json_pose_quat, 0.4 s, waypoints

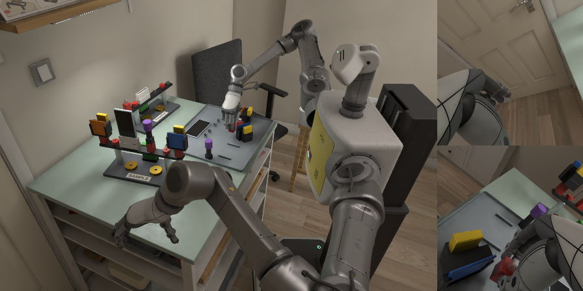R 393 -399 70, 0 -1 -100, 40 91 -1, 21, tips 16 32 134, 26 69 135, 7 69 135, -11 44 64. L 603 339 233, 0 0 -100, -100 0 0, 104, tips 9 10 133, 25 -112 135, 6 -113 135, -11 -113 131. Base. Camera 425 805 872, 2 -79 -61, -100 -3 0
{"right": {"position": [0.393, -0.399, 0.070], "rotation": [0.001, -0.206, -0.978, 0.003], "gripper": 0.021, "thumb": [0.016, 0.032, 0.134], "index": [0.026, 0.069, 0.135], "middle": [0.007, 0.069, 0.135], "ring": [-0.011, 0.044, 0.064]}, "left": {"position": [0.603, 0.339, 0.233], "rotation": [0.000, 0.707, -0.707, -0.001], "gripper": 0.104, "thumb": [0.009, 0.010, 0.133], "index": [0.025, -0.112, 0.135], "middle": [0.006, -0.113, 0.135], "ring": [-0.011, -0.113, 0.131]}, "base": [0.000, 0.000, 0.000]}

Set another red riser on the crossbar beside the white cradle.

{"right": {"position": [0.393, -0.399, 0.071], "rotation": [-0.002, -0.206, -0.979, 0.000], "gripper": 0.006, "thumb": [0.017, 0.054, 0.127], "index": [0.024, 0.060, 0.132], "middle": [0.007, 0.058, 0.131], "ring": [-0.011, 0.045, 0.061]}, "left": {"position": [0.603, 0.338, 0.233]}}
